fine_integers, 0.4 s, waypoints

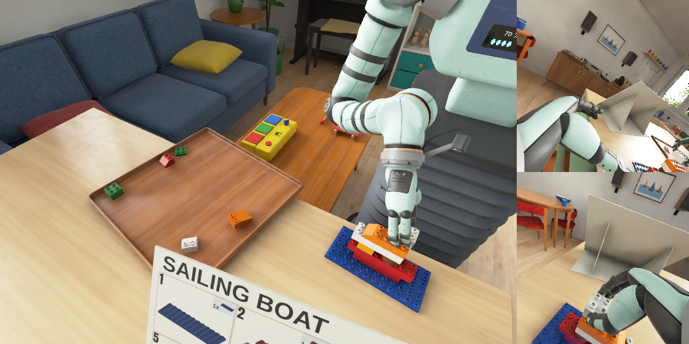R 387 -63 137, 4 42 -91, 100 -7 1, 26, tips 13 21 104, 17 59 105, 4 60 105. L 361 279 153, 10 -98 -16, -99 -11 5, 81, tips 13 10 103, 18 -89 104, 3 -89 105. Base. Camera 754 -138 549, -61 -38 -70, -53 85 0
38726,-6286,13672,-20578,-19170,-4613,2568,1271,2115,10401,1708,5923,10484,355,5962,10497,36148,27915,15250,14276,-12270,11697,8060,1270,1026,10333,1783,-8897,10428,340,-8946,10526,0,0,0

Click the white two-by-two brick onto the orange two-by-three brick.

38691,-6220,12895,-20561,-19163,-4633,1096,1592,4821,9331,1677,4061,9904,335,5005,10193,36162,27896,15235,14279,-12289,11699,8060,1268,1025,10334,1784,-8896,10429,340,-8945,10527,3,-11,3
